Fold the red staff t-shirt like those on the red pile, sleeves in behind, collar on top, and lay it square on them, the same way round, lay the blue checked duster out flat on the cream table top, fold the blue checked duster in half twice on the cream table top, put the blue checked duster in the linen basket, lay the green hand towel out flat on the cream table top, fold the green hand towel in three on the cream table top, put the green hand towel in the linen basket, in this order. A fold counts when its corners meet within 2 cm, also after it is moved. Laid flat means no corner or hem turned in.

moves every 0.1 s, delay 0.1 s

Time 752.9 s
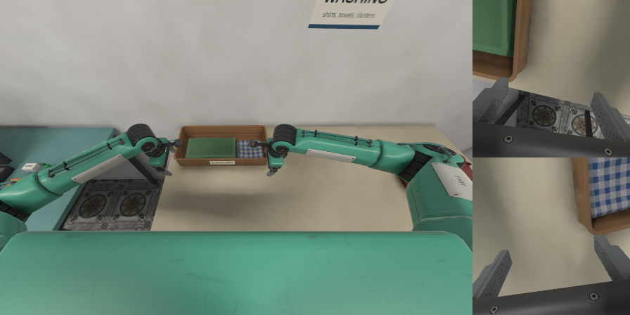C555 R539647347494598521498479598100e629589309 L432648348506598521499521402100e358596278 E500555

R534498471501499500500 L500497473502501499500
R534497472502499500500e531486467 L499497473502501500500
R534497472502500501500e531484464 L499497474502500500500
R532497474 L499497475502500499500
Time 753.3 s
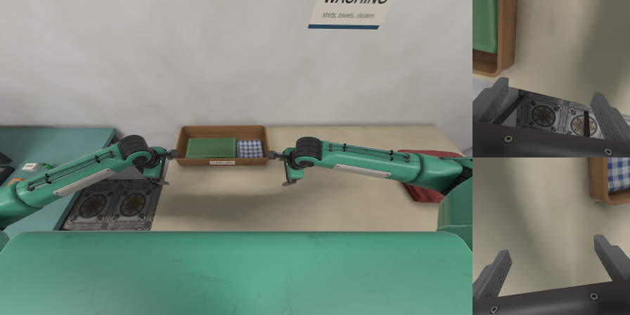C555 R554647336493597524497476597100e644585295 L432647337507597524498524403100e353592270 E500555

R529498476501500501500 L500497477
R523498481 L499497481501501499500
R517498486501500500500 L500498486
R508499492 L500499493
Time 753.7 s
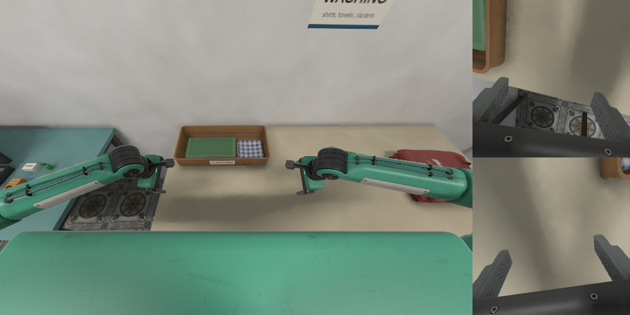C554 R565645327491596525498474597100e655578280 L431645328508596526498526404100e349587264 E500555

hold
hold
hold
hold
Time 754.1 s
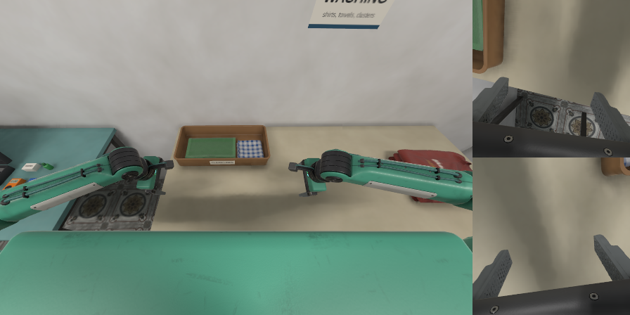C555 R566646326491596526498474597100e656577277 L432645327509596526498526403100e349586263 E500555

L500499498
L499500498
hold
hold
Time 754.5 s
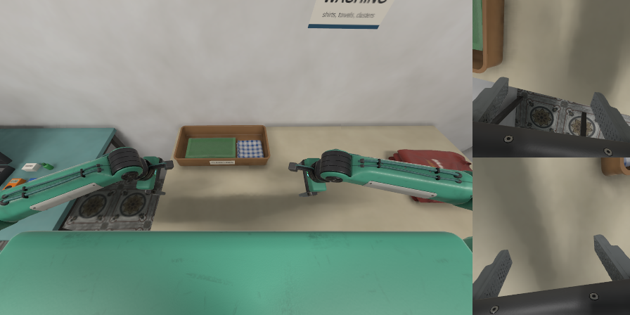C555 R566645326491596526498474597100e656577277 L431645327509596526498526403100e349586263 E500555

hold
hold
hold
hold
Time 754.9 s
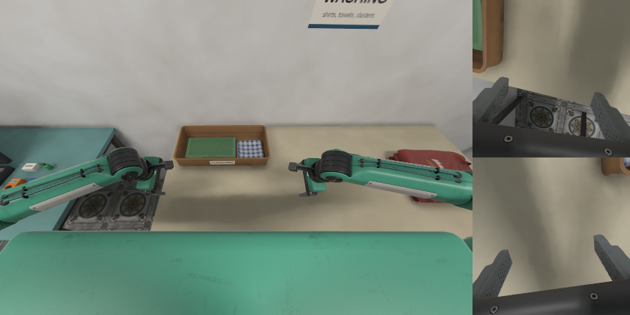C555 R566645326491596526498474597100e656577277 L431645327509596526498526403100e349586263 E500555

hold
hold
hold
hold
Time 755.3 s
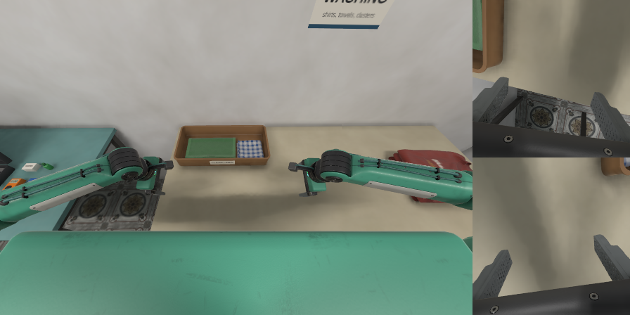C555 R566645326491596526498474597100e656577277 L431645327509596526498526403100e349586263 E500555

done
